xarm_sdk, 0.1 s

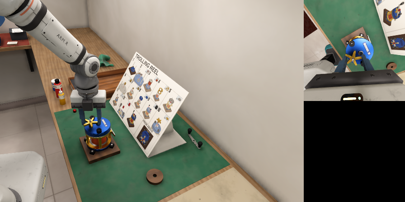R 327 265 945, 0 0 -100, 99 -12 0, 45. Base. Camera 365 -365 1450, 23 80 -55, 97 -23 7
arm.set_servo_cartesian([326.9, 265.1, 945.0, -179.9, 0.0, 83.1])
arm.set_gripper_position(347)
base.move(0.0, 0.0, 0.0)

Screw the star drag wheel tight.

arm.set_servo_cartesian([326.4, 263.0, 944.9, -179.9, 0.0, 54.1])
arm.set_gripper_position(272)
